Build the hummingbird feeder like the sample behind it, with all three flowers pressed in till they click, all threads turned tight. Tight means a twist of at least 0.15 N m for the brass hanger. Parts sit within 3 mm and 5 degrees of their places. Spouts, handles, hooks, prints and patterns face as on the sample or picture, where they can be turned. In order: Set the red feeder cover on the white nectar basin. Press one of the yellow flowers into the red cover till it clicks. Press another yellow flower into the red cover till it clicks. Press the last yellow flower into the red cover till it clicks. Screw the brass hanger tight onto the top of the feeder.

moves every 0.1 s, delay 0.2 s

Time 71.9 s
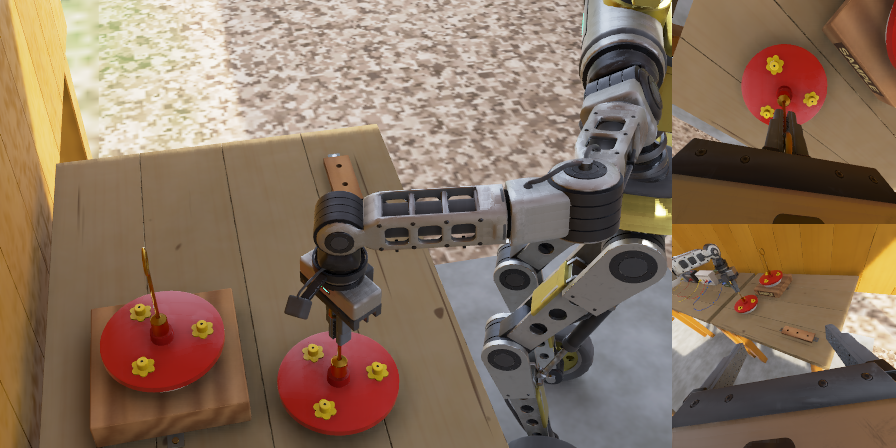C544 R554668588440546435428504569110e598700665 L504723430501600501444500583005e575662432

L500515498500556502500
L500515498500556501500
L501515498500556501500e504511496
L501515498501556501500e505511496
L501515498501556501500e504510496
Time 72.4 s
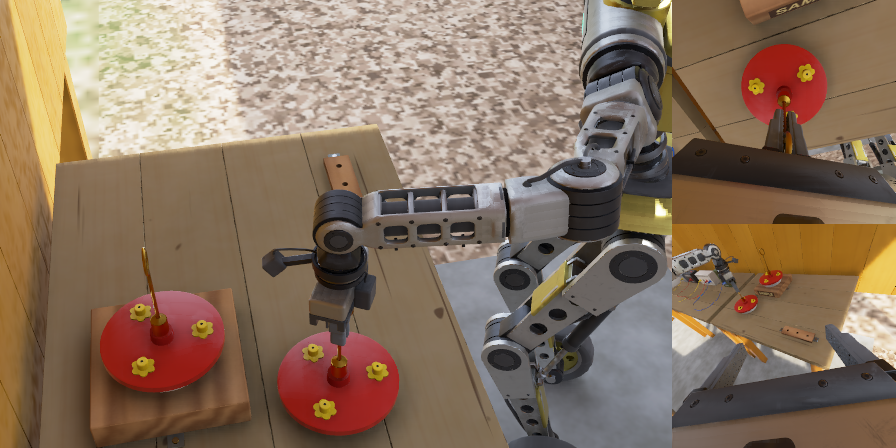C544 R554668588440546435428504569110e598700665 L504723429501600499539500592005e575662432

L501515499501556501500e503507497
L501515499501556500500e503509497
L501515499501556500500e503508497
L501515498502555500500e504507497
L501515499501555499500
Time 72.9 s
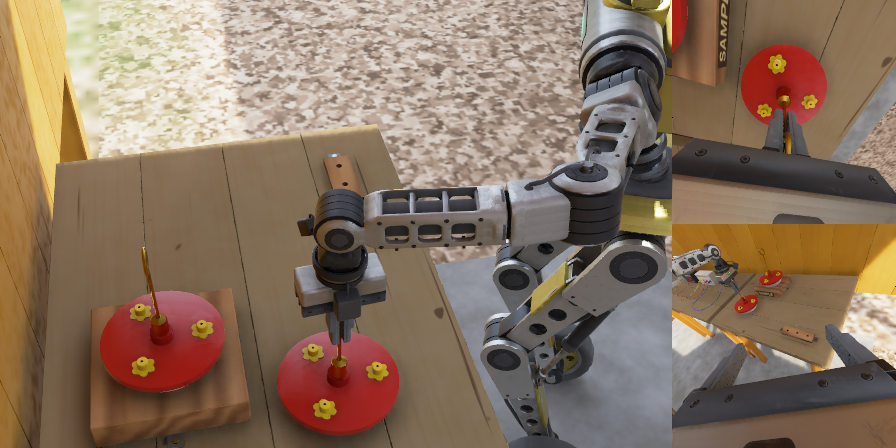C544 R554668588440546435428504569110e598701665 L504724429500600499599500517005e575663431

L501515499501556499500
L502515498501556499500
L502515498501554499500
L502515498501548499500
L502515498501538499500
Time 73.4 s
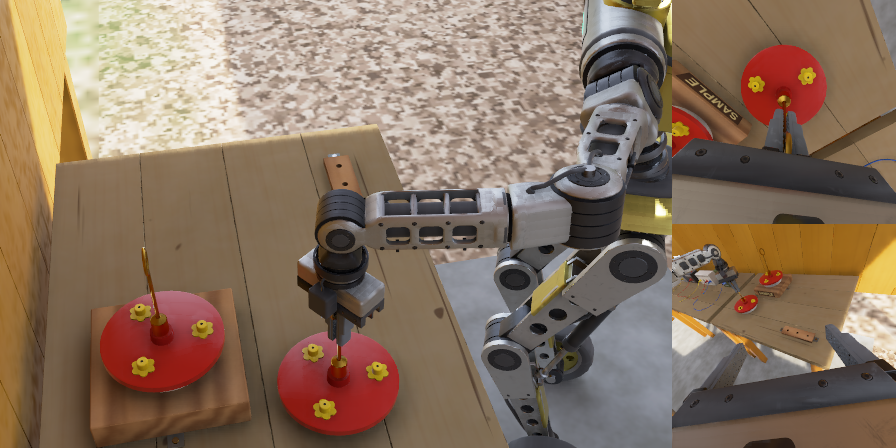C544 R554668588440546435428504569110e598700665 L504724429499600499568500427005e576664431

L502515498500522499500
L502515498500509499500
hold
hold
L502507498501497499540
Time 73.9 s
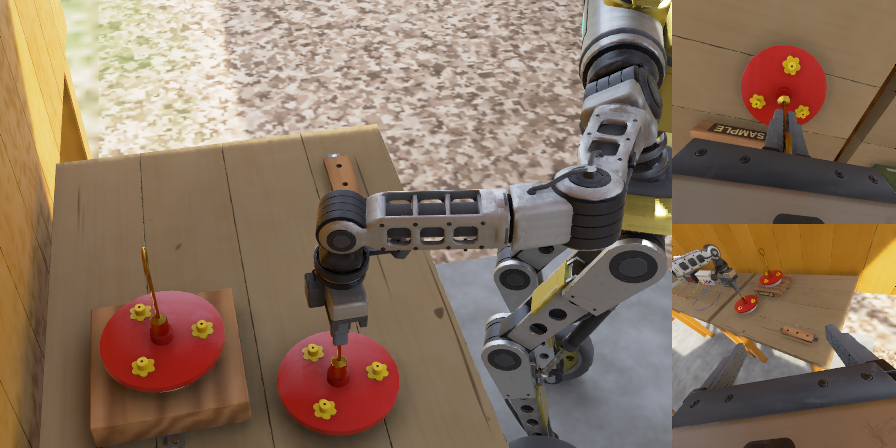C544 R554668588440546435428504569110e598700665 L504724429499600500520500402005e576664431

L502500498501491499540
L501498498500479499525
L501498499500466500500
L500499500500456500500e500501500
L500501500500450500500
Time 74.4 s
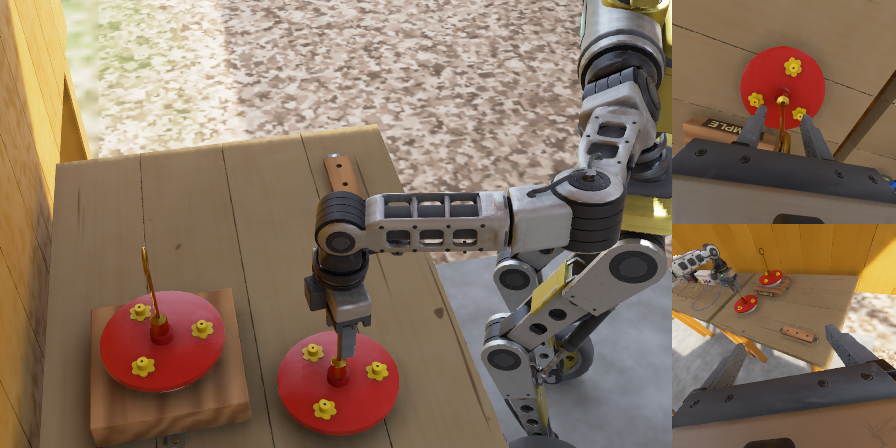C544 R553668588440547435428504569110e598700665 L504723429500600500535500406047e576664431

L500500500500447500500
L500499501500447500500
L500500500500447500500
L500501500500446500500e499501500
L500501500500446500500
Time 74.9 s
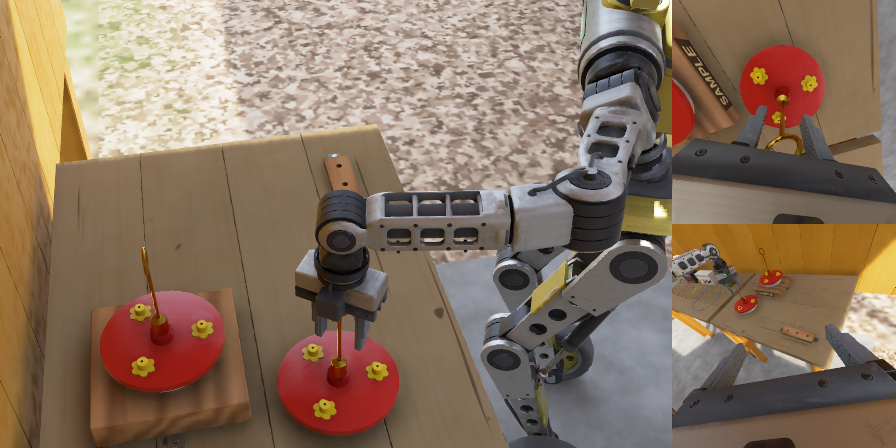C544 R553668588440547435428504569110e597700665 L505723429500600500595500468047e577664431

L500501500500447500500
L500500500500447500500
L500500500500447500500e501502499
L500500500500447500500
L500501500500446500500
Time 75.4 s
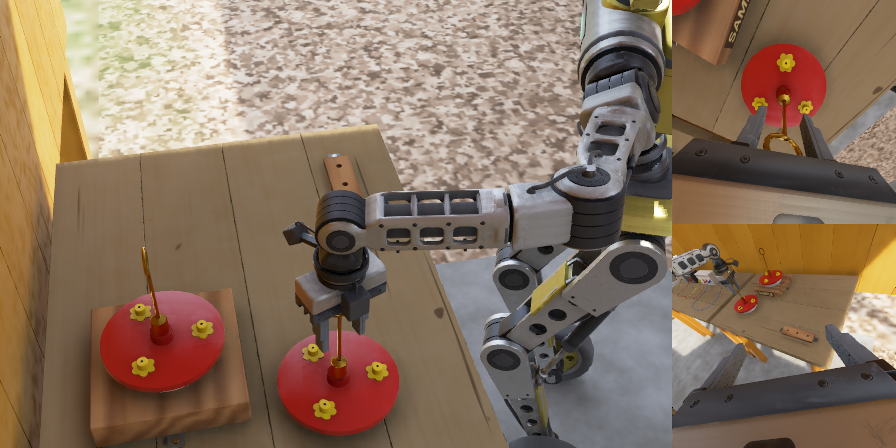C544 R553668588440547435428504569110e597700665 L505723429500600500580500561047e576663431

L500500500500446500500
L500500500500447500500
L500500500500447500500
L500501500500447500500
L500500500500446500500e500501500
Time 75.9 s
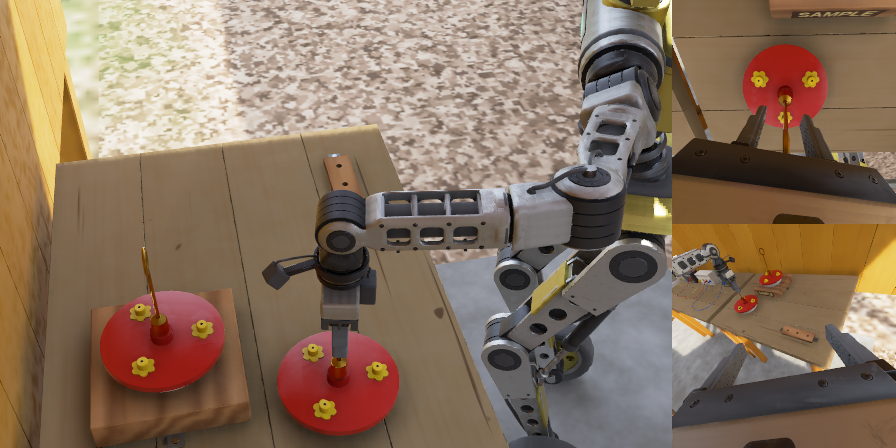C544 R553668588440547435428504569110e598700665 L505723429500600500494500600047e576663431

L500500500500446500500
L500500500500447500500
L500500500500447500500
L500500500500447500500
L500500500500447500500e499500500
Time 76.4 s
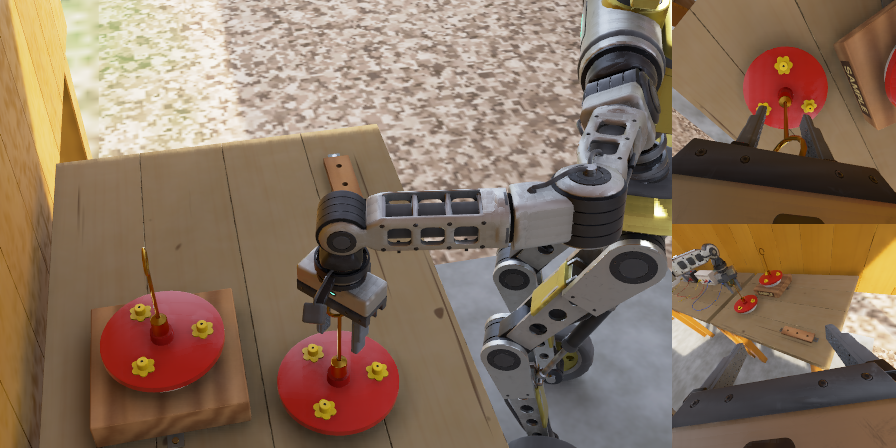C544 R553668588440547435428504569110e598700665 L505723429500600500414500551047e577663431

L500500500500446499500
L500501500500446499500
L500500500500447500500
L500500500500448500500e501503499
L500500500500452500500
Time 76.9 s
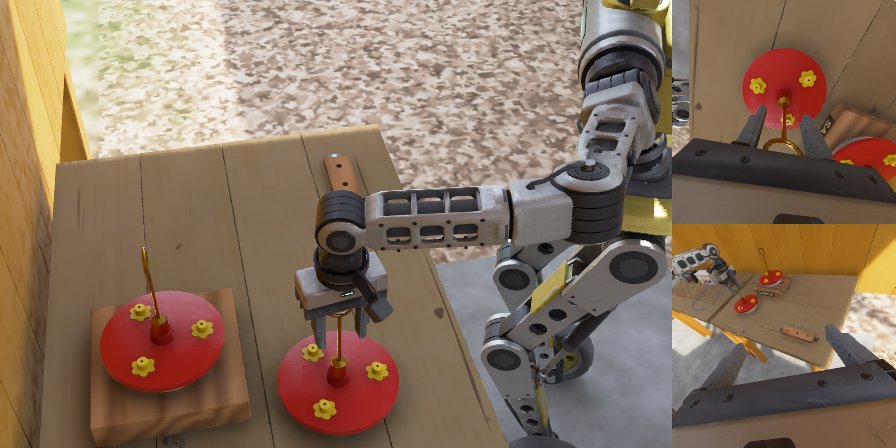C544 R553668588440547435428504569110e598700665 L504723429500600500414500449047e576661431

L500502500500457500500
L500508500500468500500
L500513500500480500460
L501514500500496500460
L501514499500511499467
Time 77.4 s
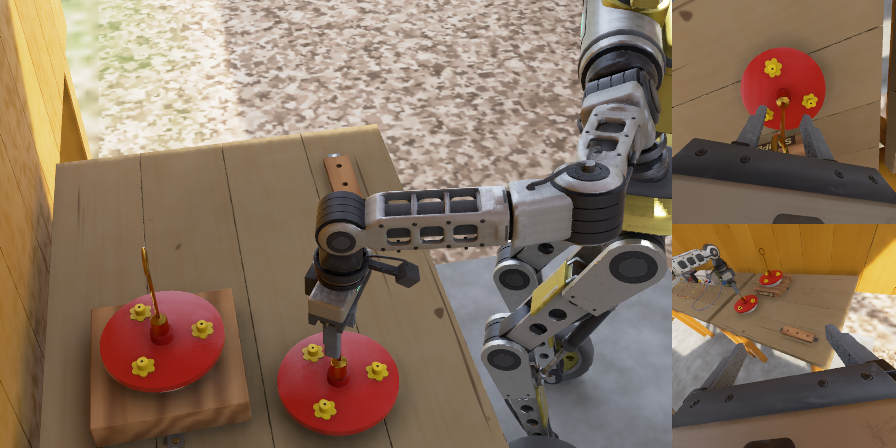C544 R553668588440547435428504569110e598700665 L504724429500600500468500405047e576662431

L502515498500526498500
L502515498500537498500
L502515498499546498500
L502515498499552498500
L502515498499555498500
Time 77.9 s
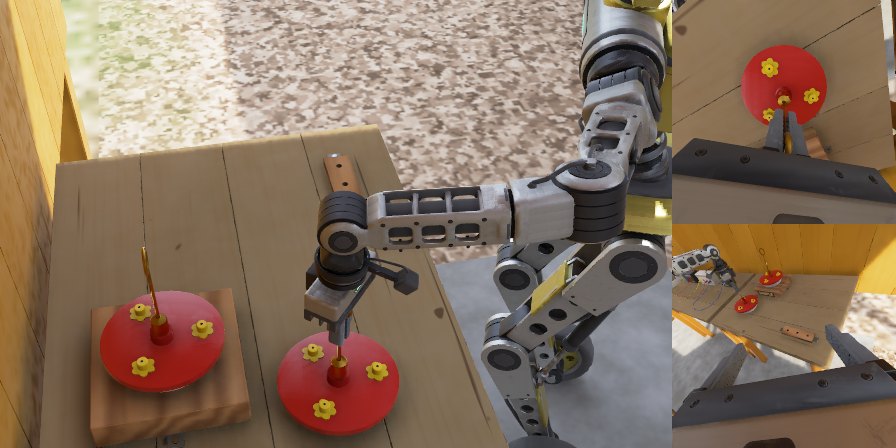C544 R554668588440546435428504569110e598701665 L504724429498600501438500421005e576662431

L502514498498556499500
L502514498498556499500e502508498
L502515497498556499500
L501514497498556500500
L501514498498556500500
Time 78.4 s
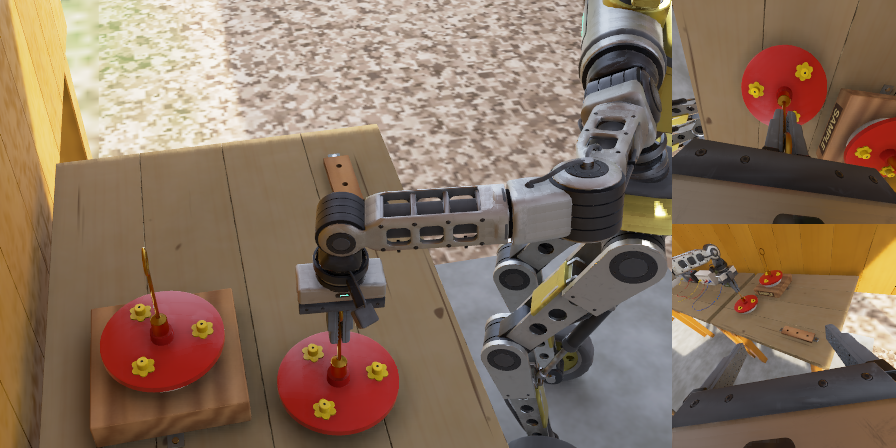C544 R553668588440546435428504569110e598701665 L504724430500600502400500498005e576662431

L501514498498556501500
L501514498499555501500
L501514497499555501500
L501514498499556501500
L501514498499556501500e505510496
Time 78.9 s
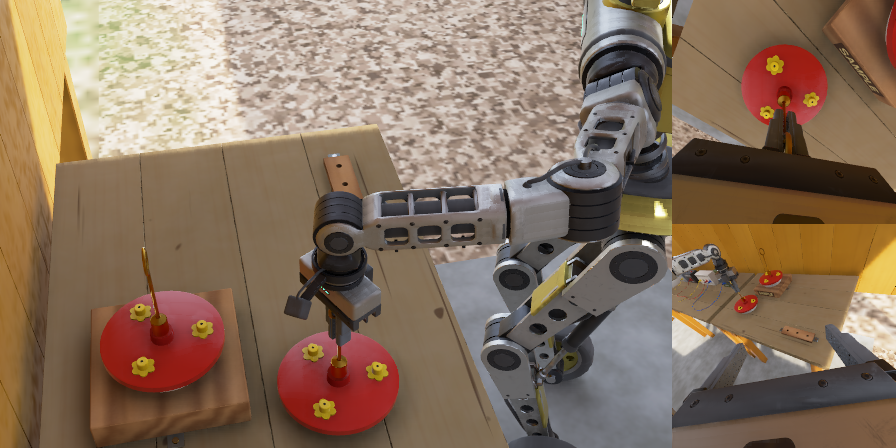C544 R553668588440546435428504569110e598701665 L504724430501600501444500583005e575662432

L501514498500556502500e505512495
L501514498500556501500e505510496
L501514498500556501500
L501514498501556501500
L501514498501556501500
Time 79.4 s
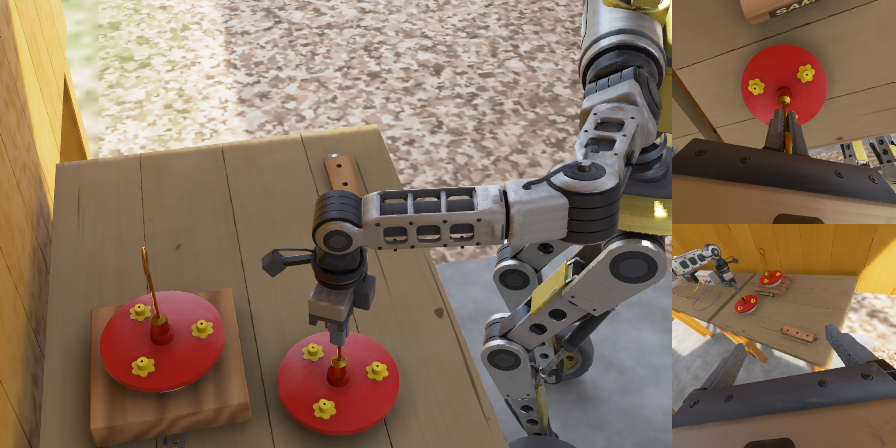C544 R554668588440546435428504569110e598701665 L504724430501600499539500592005e575663432

L501514498501555501500
L501514498501555500500
L501514498501556500500
L501514498501556500500
L501514498501556500500e503509497
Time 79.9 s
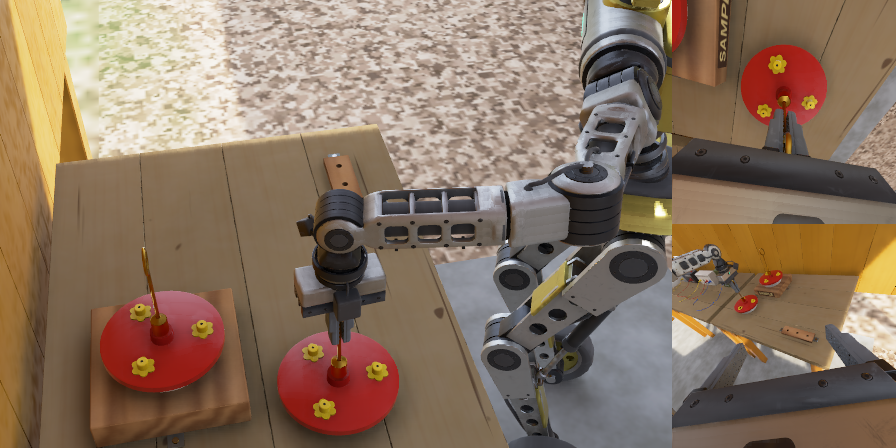C544 R554668588440546435428504569110e598700665 L504724429500600499598500518005e575663431

L502514498501556499500e504510497
L502514498501556499500
L502514498501554499500
L501514498501547499500
L501514498501538499500
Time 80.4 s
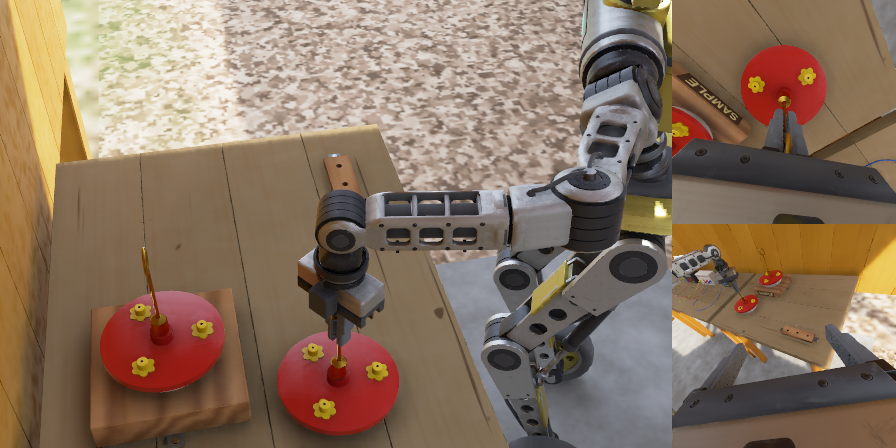C544 R554668588440546435428504569110e598700665 L504724430499600499568500426005e576665431

L502514498500522499500
L502514498500509499500
hold
hold
L501506498500497499540
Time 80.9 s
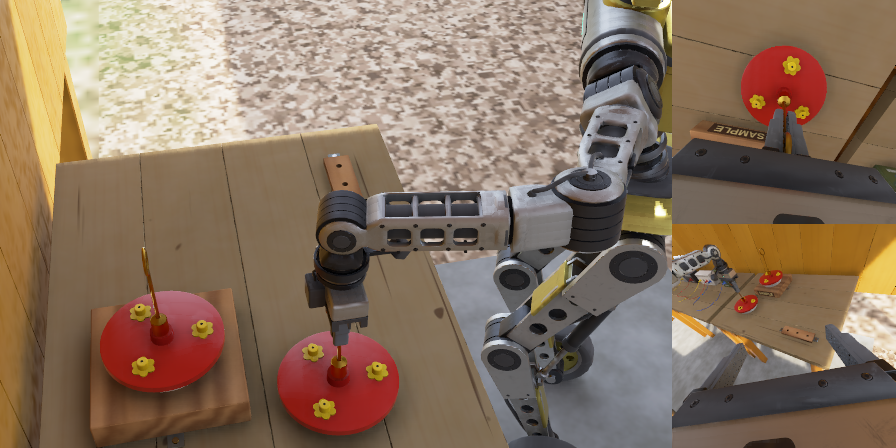C544 R554668588440546435428504569110e598700665 L504724430499600500520500402005e576665431

L501500498500491499540
L501498498500479499535
L501498499501466500500
L500499500500456500500
L500500500500450500500
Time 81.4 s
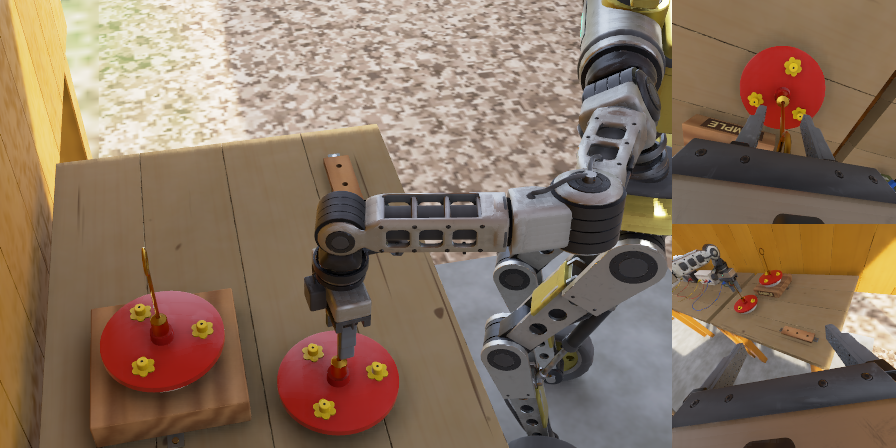C544 R553668588440547435428504569110e598700665 L504724429500600500535500406048e576665431

L500500500500447500500e499501500
L500500500500447500500
L500501500500447500500
L500500500500446500500
L501501500500446500500
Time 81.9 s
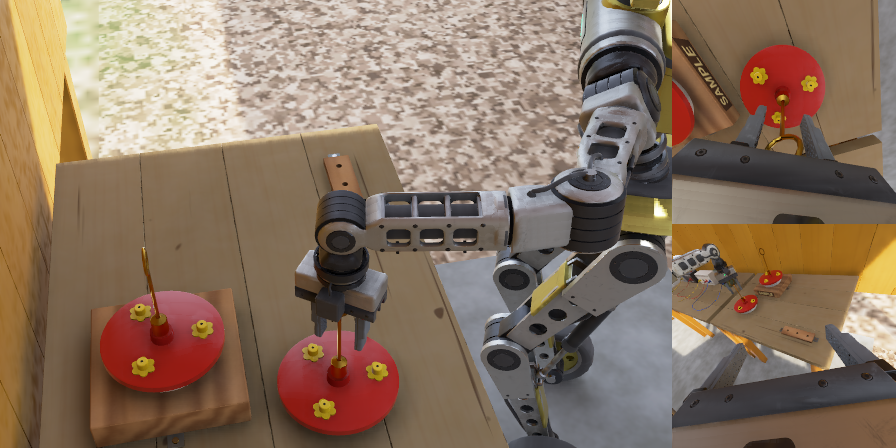C544 R553668588440547435428504569110e598700665 L505723429500600500595500468048e576664431

L500500500500447500500e502503499
L500500500500447500500
L500501500500446500500
L499500500500447500500
L500500500500447500500
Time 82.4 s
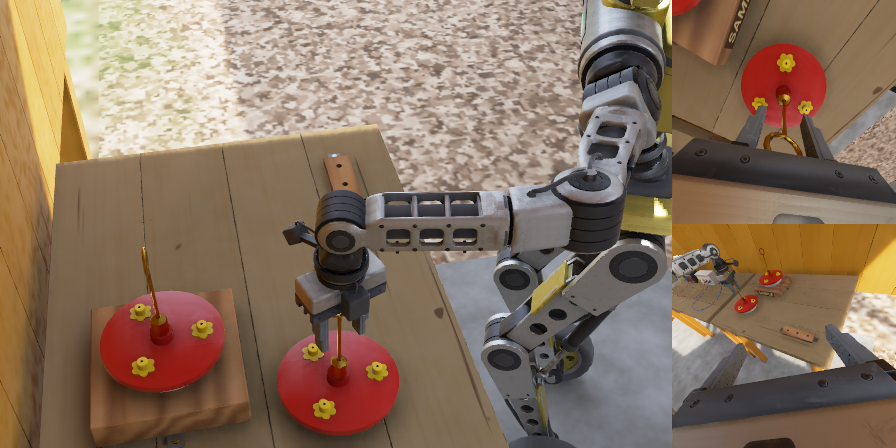C544 R553668588440547435428504569110e598700665 L505723429500600500579500561048e576664431

L500500500500447500500
L500501500500446500500
L500500500500446500500
L500500500500447500500e501501500
L500500500500447500500
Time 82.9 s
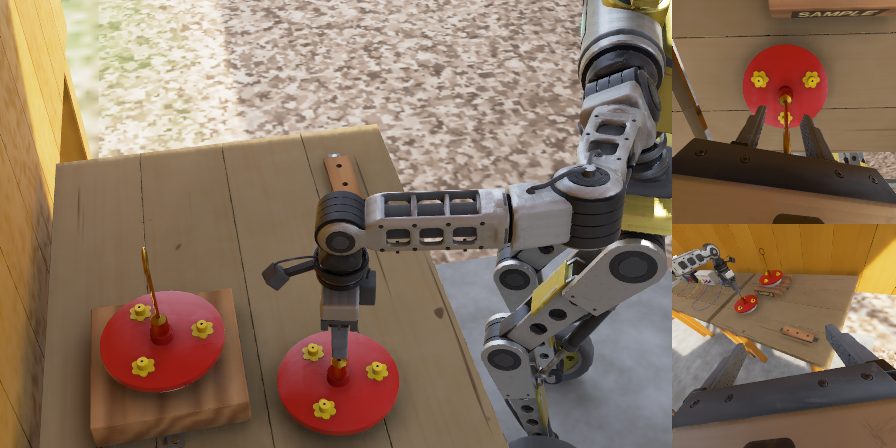C544 R553668588440547435428504569110e598700665 L504723429500600500494500600048e576663431

L500500500499447500500
L500500500499447500500
L500500500500447500500e499500500
L500500500500446500500
L500501500500446500500
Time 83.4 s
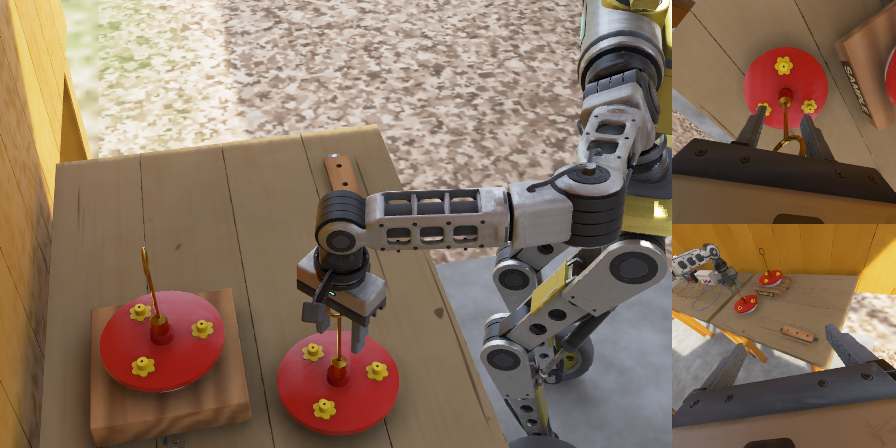C544 R553668588440547435428504569110e597700665 L504723429500600500410500543048e576663431

L500500500500447500500
L500500500500447500500e500500500
L500500500500446500500
L501501500500447500500
L500500500500452500500
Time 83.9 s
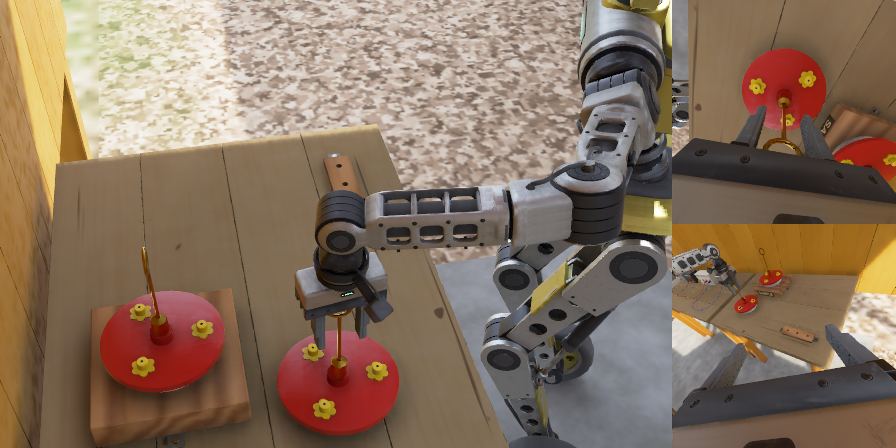C544 R553668588440547435428504569110e598700665 L504723429500600500409500458048e576662431

L500501501500458500500
L500507500500468500500e501504499
L500512500500480500460
L501513499500496500460
L501513499500511499460
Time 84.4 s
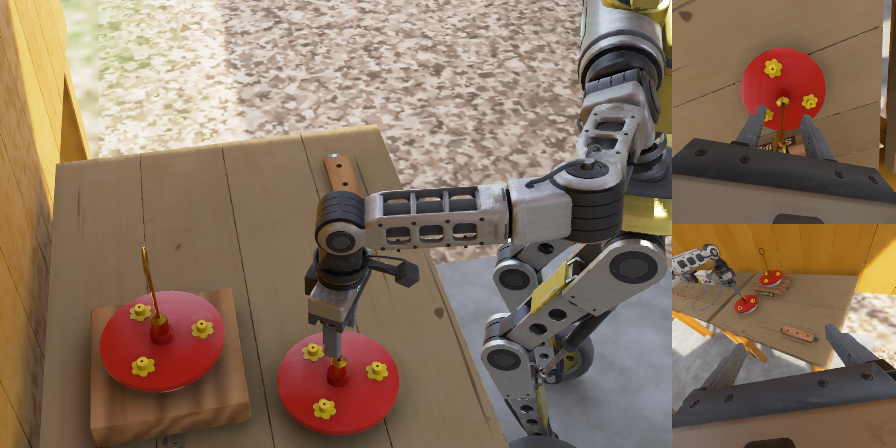C544 R553668588440547435428504569110e598700665 L504724429500600500468500405048e576662431

L501513498500526498500
L501513498500537498500
L502513498500546498500
L502513498499552499500
L502513498499555499500
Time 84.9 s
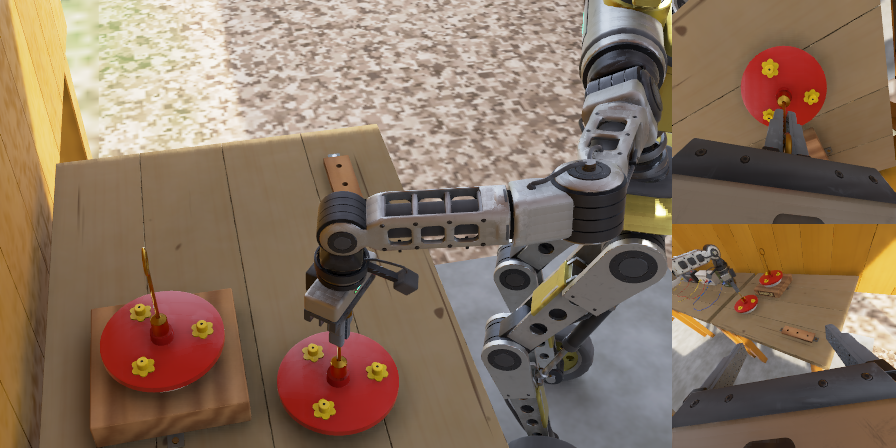C544 R554668588440546435428504569110e598701665 L504724429499600500445500417005e576662431

L501513498499555499500
L501513498499555499500e501507499
L501513498498556500500
L502513498498556500500
L502513498499555500500
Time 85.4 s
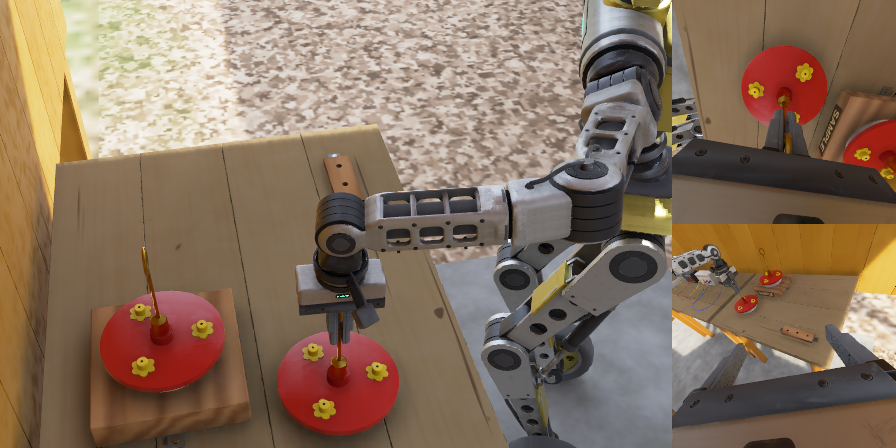C544 R554668588440546435428504569110e598701665 L504724429500600501400500497005e576662431

L502513498499555500500
L502513498499555501500
L502513498499555501500
L502513498499556501500
L502513498500556501500e504511496
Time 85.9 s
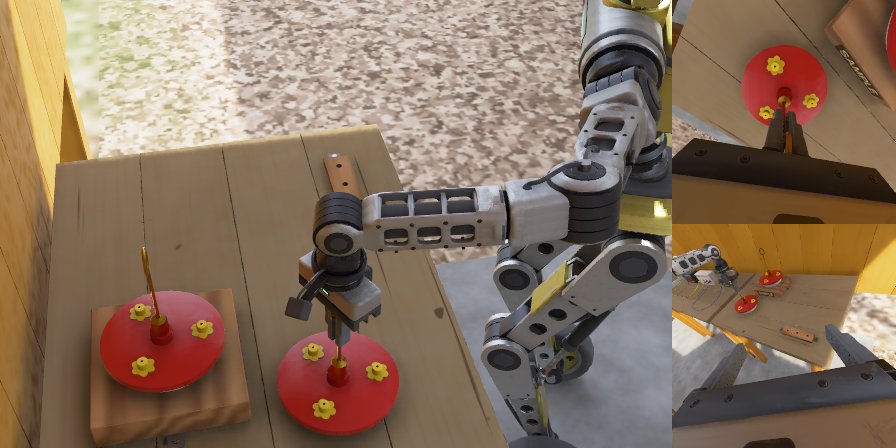C544 R553668588440546435428504569110e598700665 L504724429501600501443500582005e575662432

L502513498500555501500
L502513498500555501500
L502513498500555501500
L502513498501555501500
L502513497501555501500
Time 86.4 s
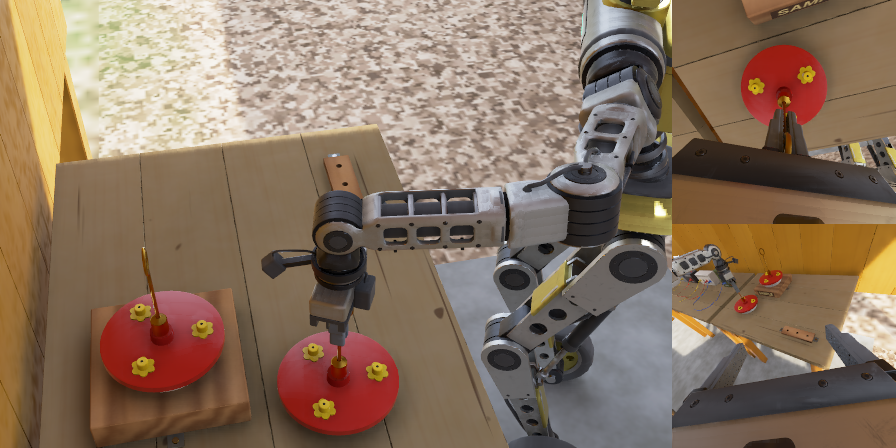C544 R553668588440546435428504569110e598700665 L504724430501600500537500593005e575663431

L502513497501556500500
L502513497501556500500
L502513497501555500500
L502513497501555500500e503509497
L501513497501555500500e504510497
